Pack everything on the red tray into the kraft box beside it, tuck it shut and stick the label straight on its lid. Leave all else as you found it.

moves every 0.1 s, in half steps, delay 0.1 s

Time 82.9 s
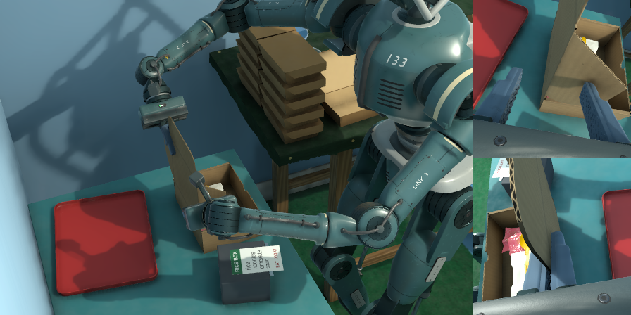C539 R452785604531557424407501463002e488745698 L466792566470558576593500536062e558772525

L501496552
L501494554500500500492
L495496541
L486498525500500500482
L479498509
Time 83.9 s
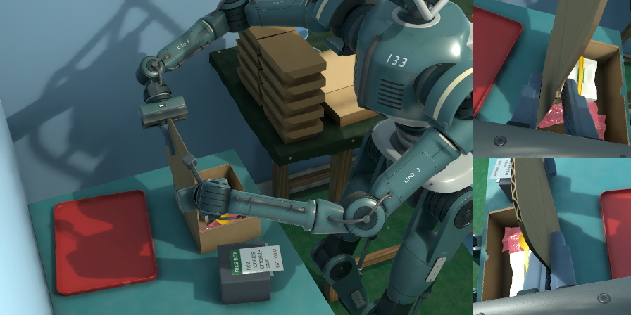C539 R451785604529557424406500465002e488745698 L461791577471558576593501536022e552770531

L500500500
L500500500500500500478
hold
hold
hold
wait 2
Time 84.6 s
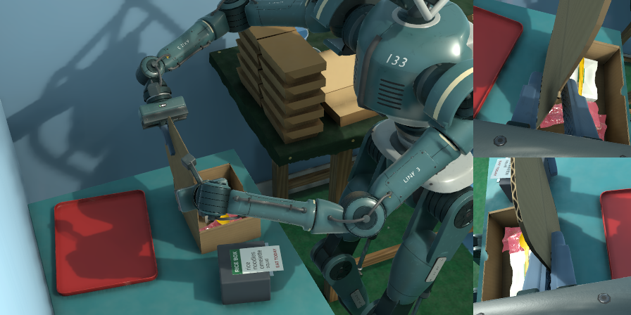C539 R451785604529557424406500465002e488745698 L461791577471558576594501535011e552770531

hold
hold
R502500501500500500526
L498500499
hold
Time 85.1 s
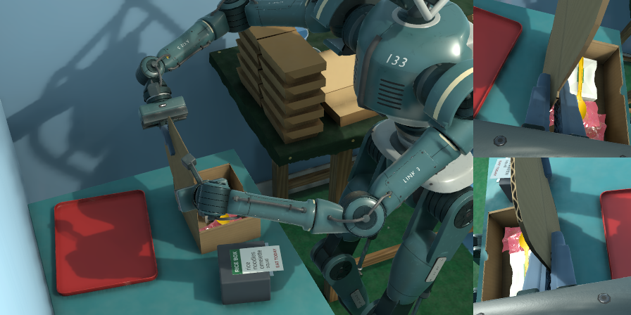C539 R452785604529558424406500465009e489745699 L461791577471558576594501535006e552770531

hold
hold
L500500500500498500500
R499500504
R491500522
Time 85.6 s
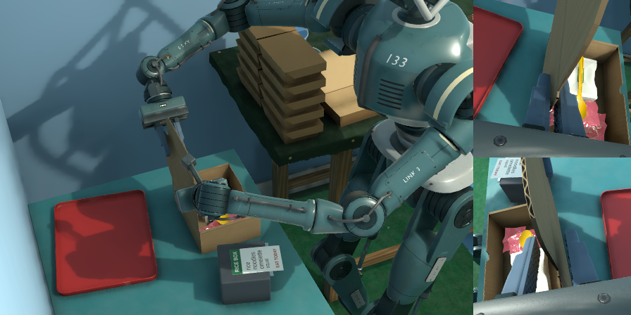C539 R452785604529557424406500465028e489745699 L461791577471558576593500536006e552770531

R482504547
R475508565e508492518
R476512572500498500500e508492518
R481518570
R491524561
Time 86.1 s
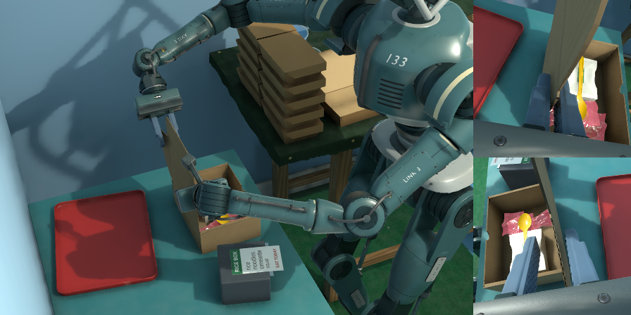C539 R446787618529557424407500464028e491744703 L461791577470558576593501536006e552770531

R505518543
R518510524501500498500
R528504511
R535502505
R532502500
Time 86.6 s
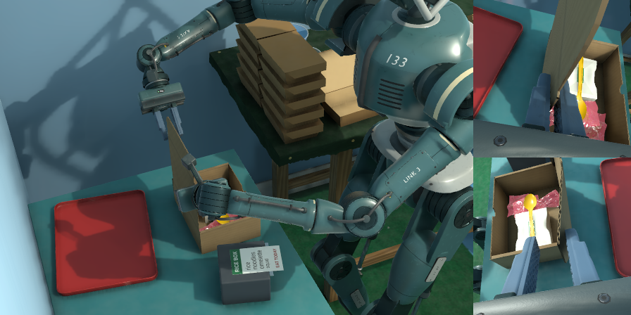C539 R451791626530557424407500464028e495743710 L461791577471558576594501535006e552770532

R527502496 L498500499
R525500490
R527500487
R528500479
R526500472
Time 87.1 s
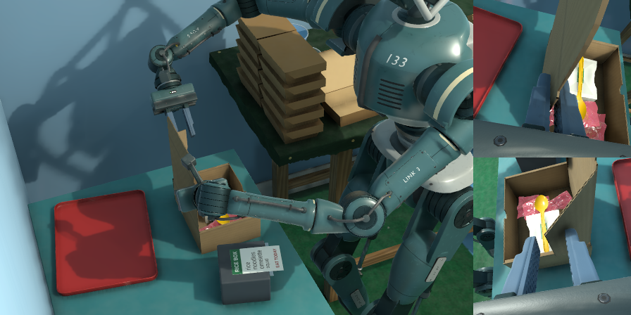C539 R458791624530558424407501464028e498742713 L461791577471558576594500535006e552770531

R524500466
R519500467
R511500478
hold
hold
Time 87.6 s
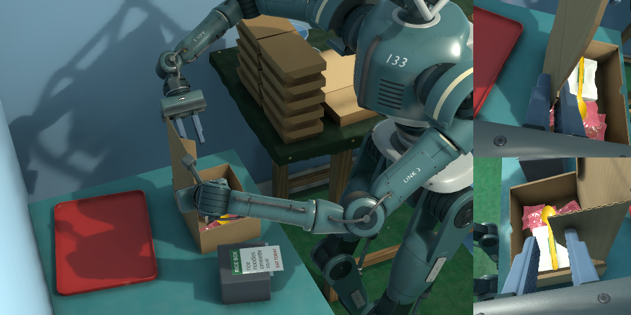C539 R462791617530558424407501464028e497743712 L461791577471558576593501536006e552770531

hold
hold
hold
hold
R495498496499500502500 L505500504497500507500e513508488
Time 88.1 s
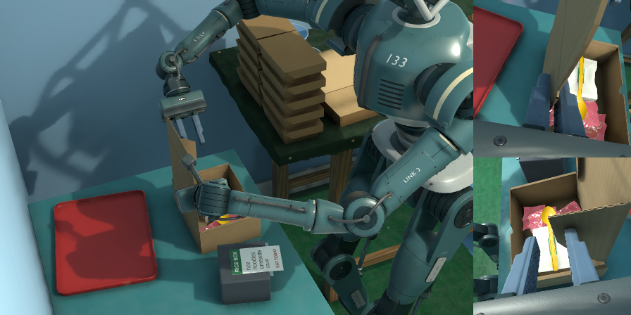C539 R462791617530558424407501464028e497743712 L461791577470558576593501536006e552770531

R492500493500500504490 L513502505493500517500
R500506496503500508500 L522504509490500526500
R511514504505500508481 L530506512487500534500
R518520509505500510500 L535510516485502539500
R519524507506500511490 L537512516483502543500
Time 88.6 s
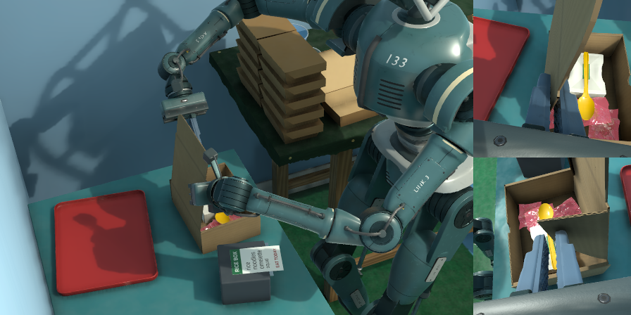C539 R463793618526562426407496464006e498742713 L467792579455556570589528535006e564780526

R521530508506500511500 L537516516483502545500
R524534509506500511500 L535520514483502545500
R524536511506500513500 L534522513483502545500
R520538510506500511500 L531524514483502543500
R517538507505500510500 L527526513484502541500
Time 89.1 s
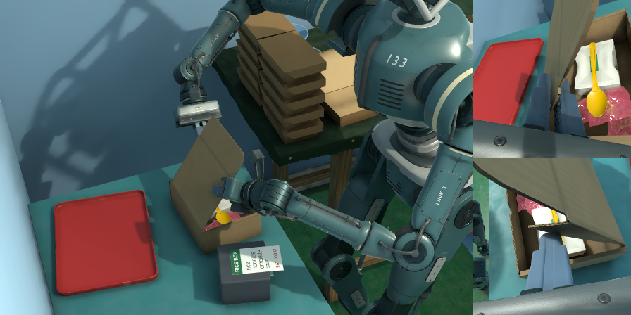C539 R470804620518569430408487464000e501742717 L477798583432541561566571526006e583791525

R513538505505502510500 L524526511485502539500
R509530504505500508500 L517522507488502532500
R502518505504500506500 L511516504491500522500
R498496516 L506508502496500511500
R491470529501502503500
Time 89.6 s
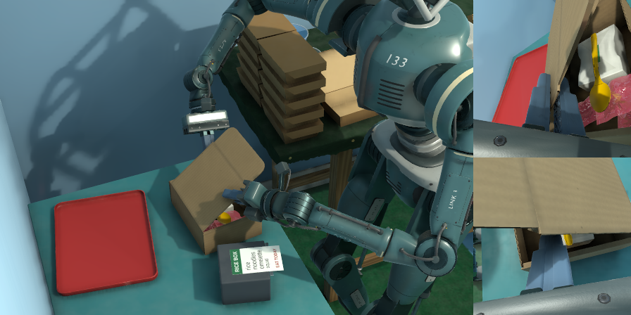C539 R471808623513572432408483464000e502742718 L480802585425531558549585519006e592795527

R487442527503502508500
R490424515506502511500
R512424481508502514500
R535432447509504514500 L500500500
R557448425508504514500e476494480
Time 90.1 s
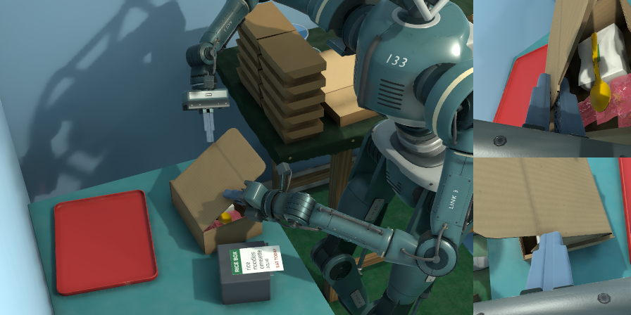C539 R474789619503578437410475465000e505736721 L480802585425531558549585519006e592795527

R563462419506502511500e464502467
R561472425505502508500
R556480434504502506500
R544486448502502505500
R531490465
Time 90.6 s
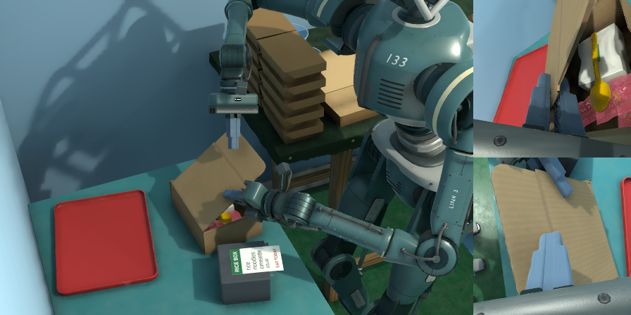C539 R489784602496580441411470465000e495738710 L480802585425531558549585519006e592795527

R515494482501502503500
hold
R500500500500500500500
hold
R501504503501498498500
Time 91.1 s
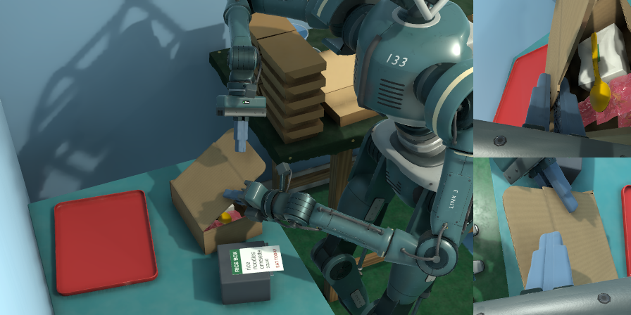C539 R490783601495581441412469465000e493739708 L480802585425531558549585519006e592795527

R508516512501492498500
R517528522500486500500
R522534521500488500500
R522536515
R516544508
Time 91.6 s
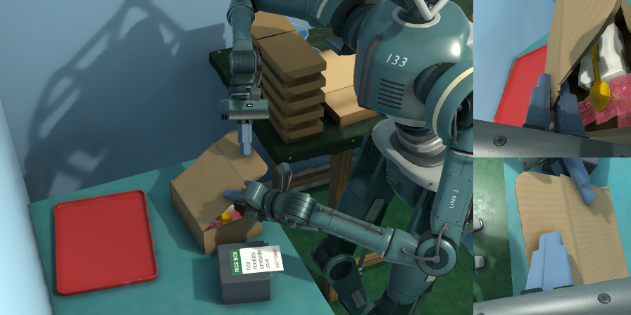C539 R494790604500581441414469458000e496740712 L481803585425531558550585518006e592795527

R510550506500500500500
R499548502
R493542497
R486534492
R483530493
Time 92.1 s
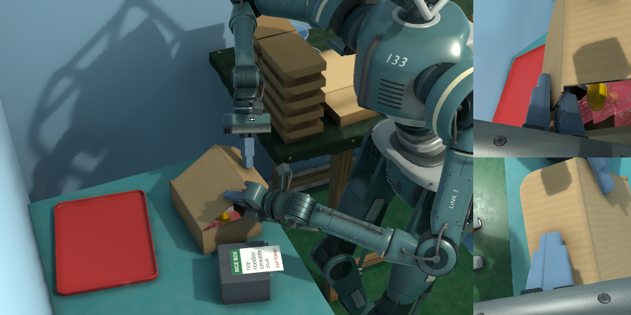C539 R493801604499580440415469459000e497744711 L480803585425532558550585518006e592795527

R483524493
R483518493
R488510493
R491508496 L502500501501500503500
R498514499 L506506502496500509500
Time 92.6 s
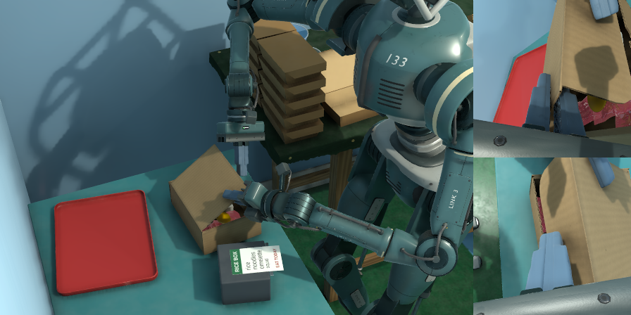C539 R490804602500580441414469458000e495745709 L480803584424531558549585519006e592795527

R506522502 L509512504493502517500
R509526504 L510516506490502520500
R509526505e500502500 L510518506489502522500
R507516503 L509518505490502520500e508494484
R506504502 L505514504492500514500e502492484
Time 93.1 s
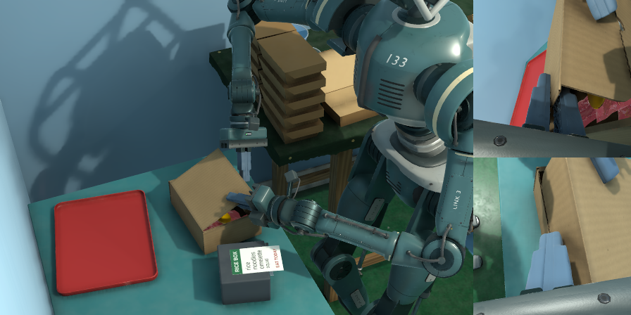C539 R492810604500581441414469459000e496747709 L482806585420521556533594511006e596795525

L504510501495500509500e502494490
Le501498496
hold
hold
hold
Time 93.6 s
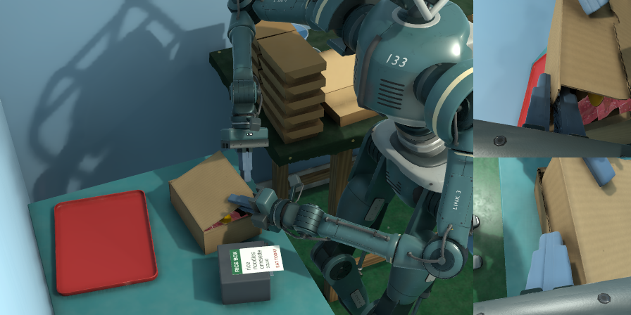C539 R492809604500581441414469459000e496746709 L482808586419520555529595509006e596795524

R502500501
hold
R500500500
hold
R502490501
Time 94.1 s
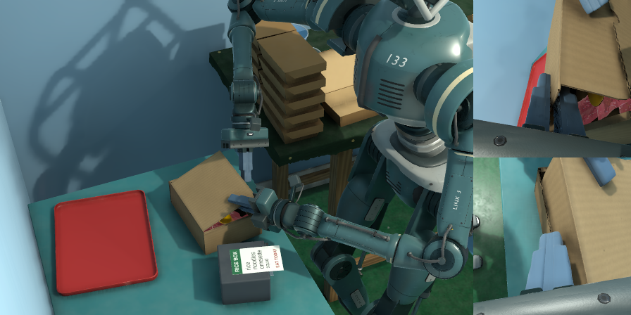C539 R493810604500581441414469459000e496747709 L483808586419520555529595509006e596795524

R507474503
R507458503
R504448501
R488452498
R467464491
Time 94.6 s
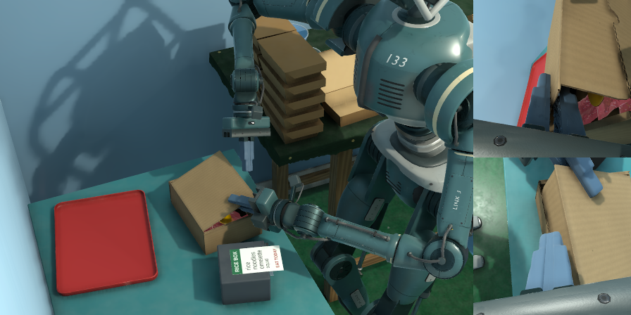C539 R492798604500581441414469459000e496743711 L483808586419520555529595509006e596795524

R449486487
R445506487
R456520492
R480530496
R498528499
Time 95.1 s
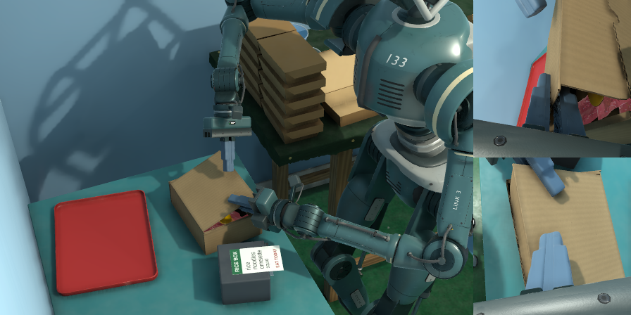C539 R482801601500581441414470458000e494744707 L483808586419520555530595509006e596795524

R502516501 L500500500500500500514
hold
R499504502
hold
hold
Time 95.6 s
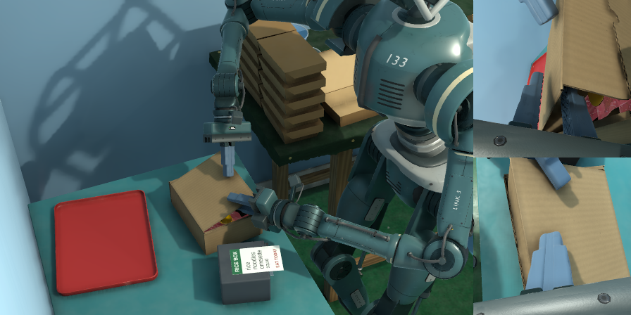C539 R482803601500581441414469459000e494745707 L483808586419520555530595509020e596795524

R500502500 L511496494
L529492481
L544488470
L552482465
R504510501 L553474463
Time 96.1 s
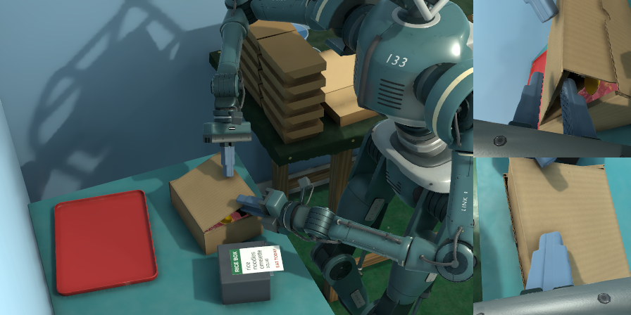C539 R482803601500581441414469459000e494745707 L493805579419520555530595509020e605793519

R510528506 L551464464
R514540508 L541464473
R512546507 L529468481
R509542504 L514478491
R507536503
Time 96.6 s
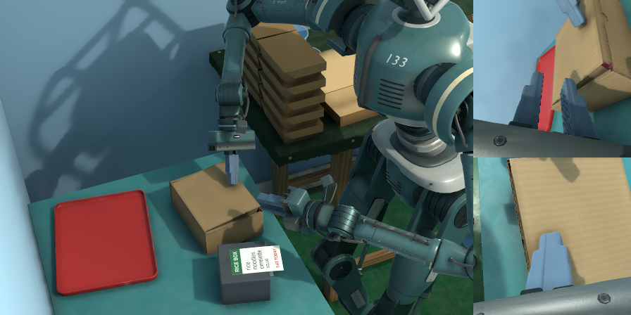C539 R485813603500581441414469459000e495748707 L501797573419520555530595509020e615788513

R506524502
L500500500
hold
hold
hold
hold
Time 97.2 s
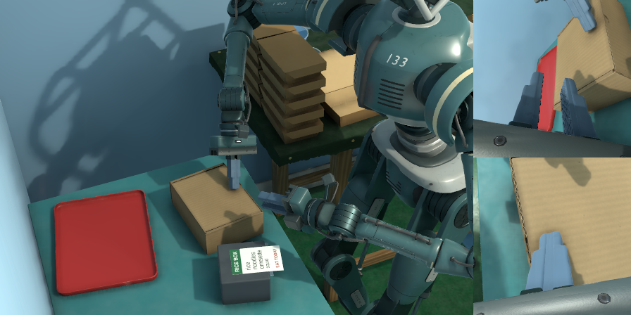C539 R485814603499580440414468459000e495749707 L501797573419520555530595509020e615788513

hold
hold
hold
hold
hold
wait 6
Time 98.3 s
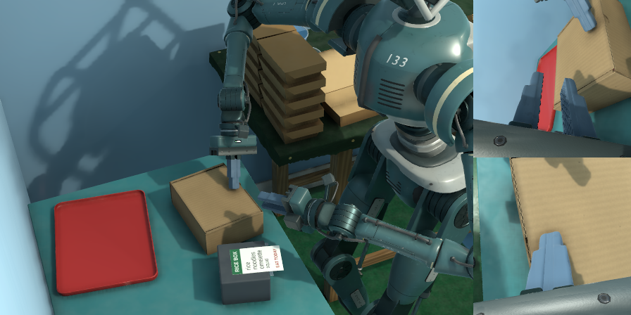C539 R485814603499580440414468459000e495749707 L501797573419520555530595509020e615788513

hold
hold
hold
hold
hold
R497490507503500497500 L504486491499502497500
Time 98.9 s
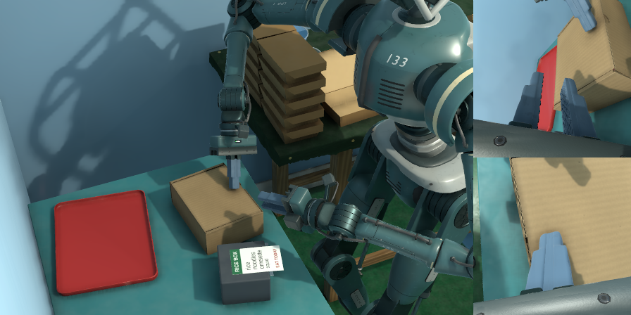C539 R485814603499580440414468459000e495749707 L501797573419520555530595509020e615788513

R486470518503500493500 L509474476499502491500
R465464540503498486500 L520492448501504481500
R448470563504498480500 L532522424501506470507
R437476574502498477500 L536540407501506464500
R437478579503498475500 L539540404501506464510
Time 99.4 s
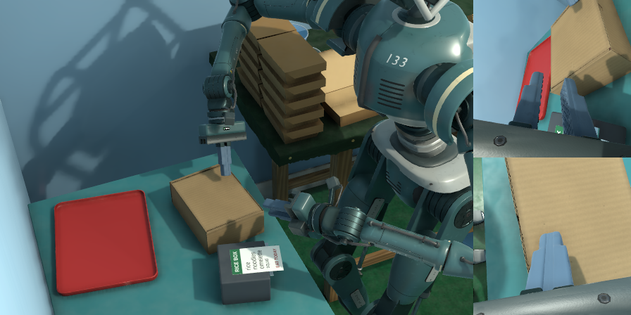C539 R475807616511581443412482457000e498742713 L507798557427535558549587508027e619775501

R440478578503496475500 L540532408500506466500
R445480569502496477500 L534524419502506468504
R456484554503498482500e495494496 L526520439501504475500
R470490538502500488500e490492492 L518514460500504483500
R486496518502500494500 L510506480
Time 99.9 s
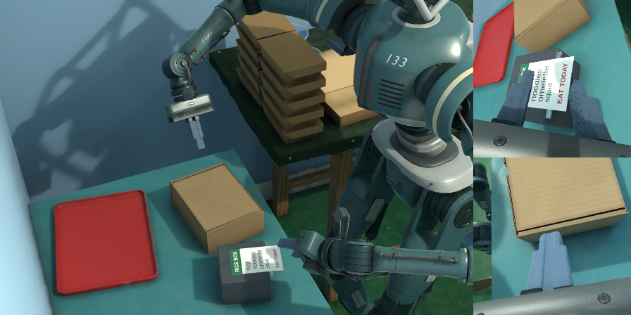C539 R462802631527579445411499455000e498740714 L515804539440551562568573506038e623767496

hold
R500500500
hold
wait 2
L486518508501498498500
L473534513
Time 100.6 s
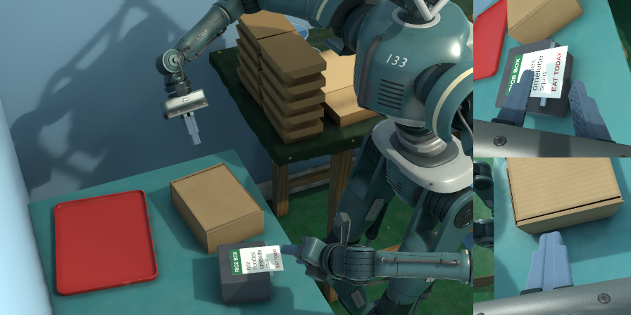C539 R461802633528579445411500455000e498740714 L516805538441552562570571506038e622768496

L467540519
L467536524
L471528525
L479518520499498502492
L487502512
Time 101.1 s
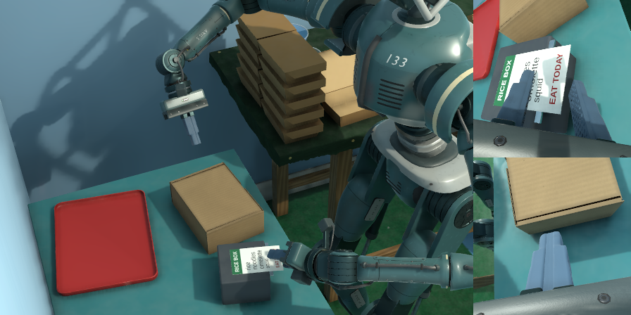C539 R461802633528579445411500455000e498740714 L507814544441552562570571507037e614775500

L492486503500500500477
L494478500
L494480498
L496488499
hold
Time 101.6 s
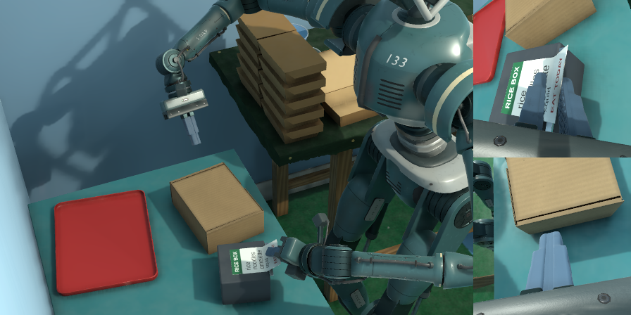C539 R461802633528579445411500455000e498740714 L505810544441552562570571507014e612774499

hold
L500500500500500500486
hold
hold
hold
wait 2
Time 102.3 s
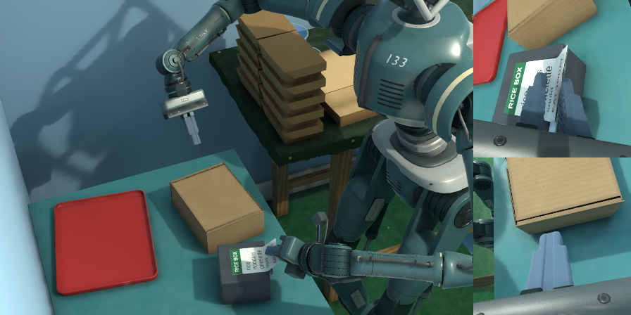C539 R461802633528579445411500455000e498740714 L505810544441552562570571507005e612774499

hold
hold
L494480500
L487460499
L484446498
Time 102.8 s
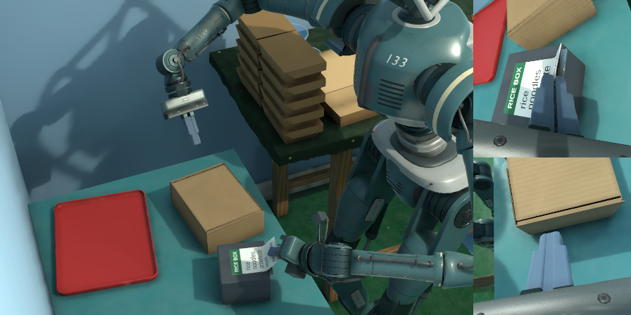C539 R461802633528579445411500455000e498740714 L504806544441552561570571507000e611773498

L487444501
L487434506500498500500
L483432517500496500500e478476485
L473452543499492502500
L462476571499486502500
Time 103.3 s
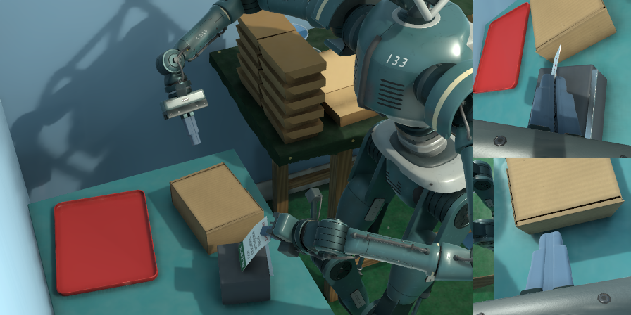C539 R461802633528579445411500455000e498740714 L499791549439552559570571509000e606768495

L455494588499482502500
L452502595499480504500
L453506600500480504500
L453506600501480503500
L452506597499478502500
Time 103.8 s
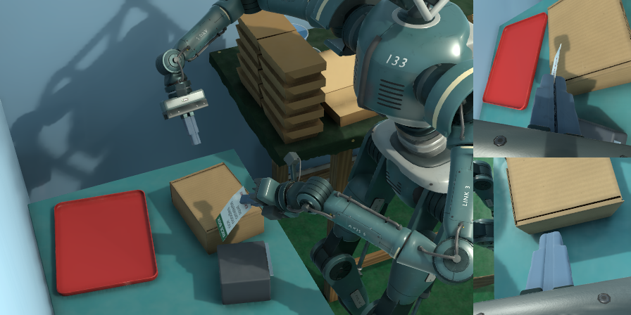C539 R461802633528579445411500455000e498740714 L487791575429551548566573520000e588781509

L452504595499478504500
L455504588499480504500
L461506577499482502500e455528588
L471506557499486502500
L481504538499492502500
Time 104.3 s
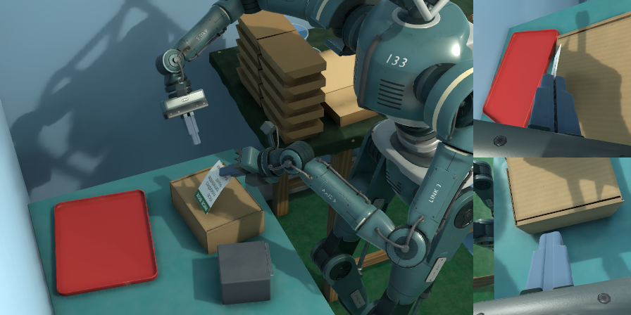C539 R461802633528579445411500455000e498740714 L476792597421550535560574530000e575791533

L490502520
hold
hold
hold
L500512500500498500500
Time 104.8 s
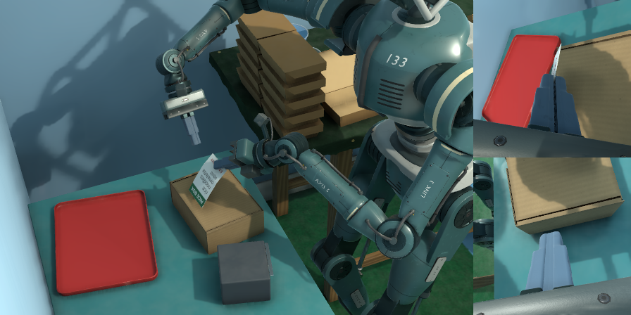C539 R461802633528579445411500455000e498740714 L474792599420549534559575531000e574792536

L502522501
L505524504
R500502496 L509520505
R504504474 L514522508
R510506446500498500500 L520524510
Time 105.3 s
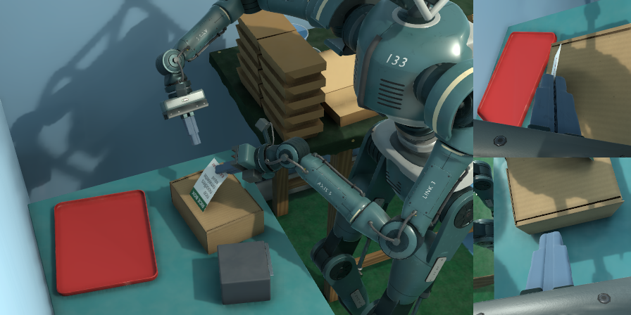C539 R461802632528579445411500455000e497740713 L476797600420549533559575531000e577794538

R515506418 L518526509e517510500
R519508400 L516530508
R520512392 L513532505
R521516397 L512532507
R519528417500498500500 L509532504
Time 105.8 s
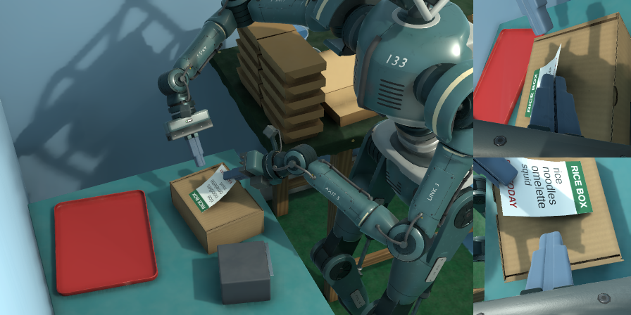C539 R467806605529579446411501454000e489746698 L480806603420549533559575531000e582797539

R514540441 L506530502
R509544465 L502520501
R507538481
R505522493
L499500502
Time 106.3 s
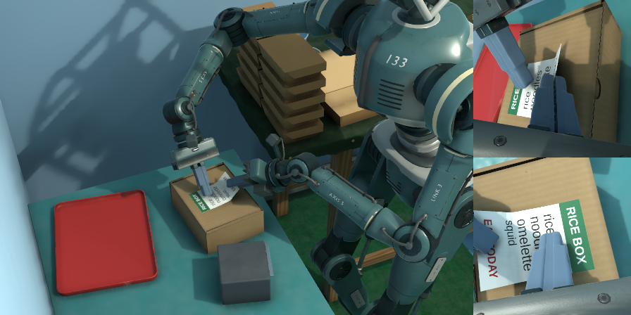C539 R469814596529579446412501453000e487751690 L481810603420550533559575531000e584798540

hold
R503508499
hold
hold
L499498502500502500512
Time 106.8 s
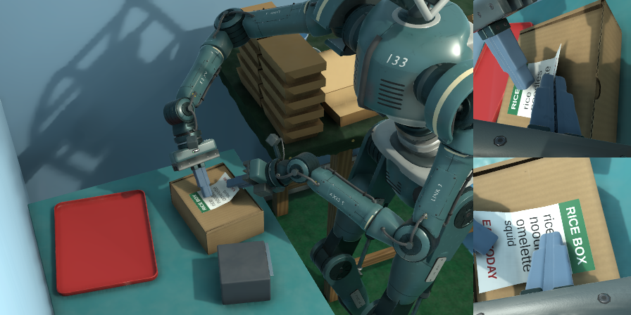C539 R469814596529579446412500453000e487751690 L481810603419550532559575531000e584798540

L499496502
hold
L502494501
L511490494
L523486485500500500503e514498480
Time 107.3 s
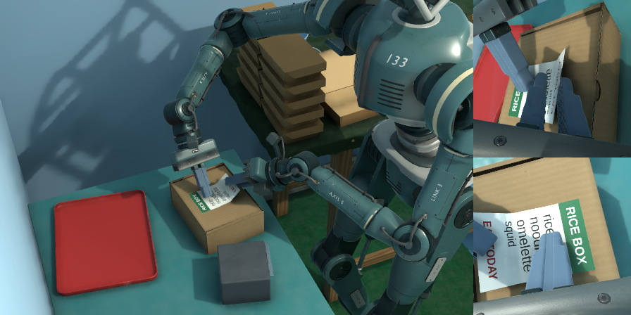C539 R469814596529579446412500453000e487751690 L482809603420550533559575531012e585798539

L528484477e520496471
L528482466500500500508e525494464
L529480453e528490455
R504506500 L531476441500500500513e530484445
R507492503 L523470430e528476438
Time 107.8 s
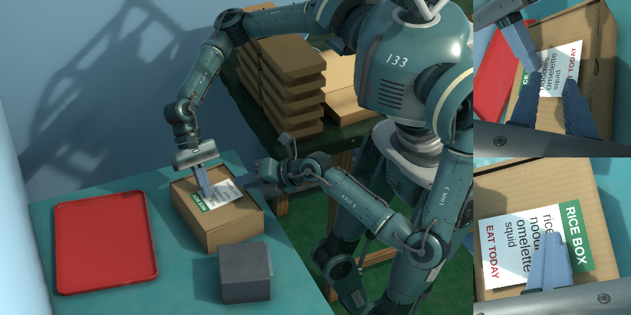C539 R469814596529579446412500453000e487751690 L491803592420549533559575531032e592796528

R515478506 L514470424500500500519e525468437
R528472515 L510470420e522460433
R543482523 L507468417500500500520
R543502523 L502470417
R536520518 L503474426500500500511
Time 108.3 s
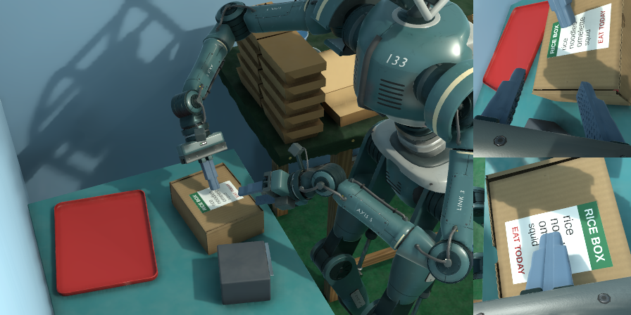C539 R478810600529579446412500453000e489749697 L493795570420549533559575531065e598786511

R521528512 L501480442
R509526505 L500486461
R502516501 L499494480
hold
hold
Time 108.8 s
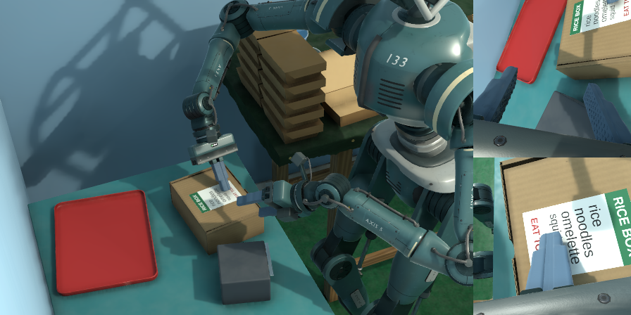C539 R480814601529579446412500453000e490750699 L494791561420549533559575531070e601780505

hold
hold
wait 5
R499484504500500500510
R494458510500500500518 L500500500
R478440528
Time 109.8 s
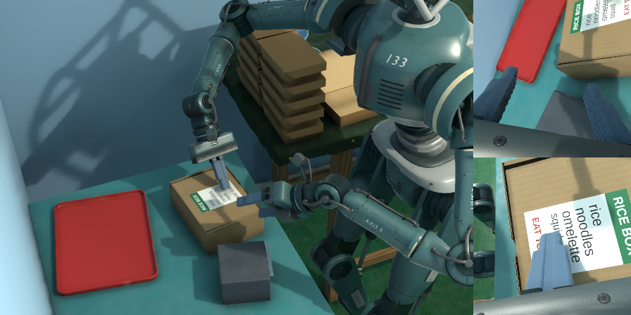C539 R480810602529579446412500453006e490748700 L494792561420549533559575531070e601780505

R465440551500500500535e512464535
R453442572e519460544
R444442583501500498537
R443446585
R450452579500500500528
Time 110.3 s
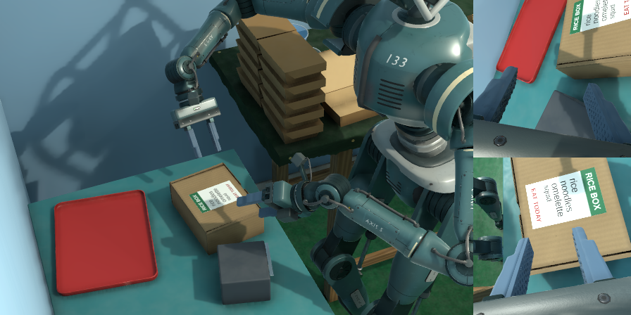C539 R467794621529579446412501453051e495739711 L494792561420549533559575531070e601780505

R462464560
R474476539
R486488518
hold
hold
